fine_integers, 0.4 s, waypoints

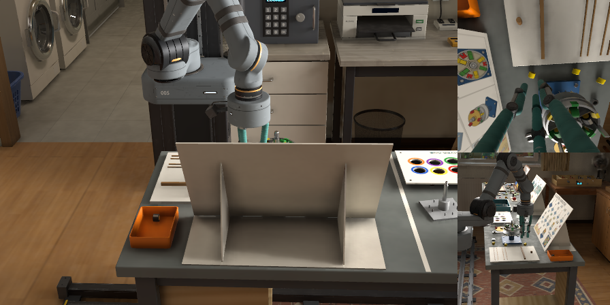R 465 237 863, 0 0 -100, -77 -64 0, 28. Base. Camera 1819 334 1593, -89 -10 -45, -9 100 -4
46465,23736,86323,-28441,13327,-27,2818,0,0,0

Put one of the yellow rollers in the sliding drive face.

47719,21365,82942,-28248,13658,-34,2820,1,-16,0
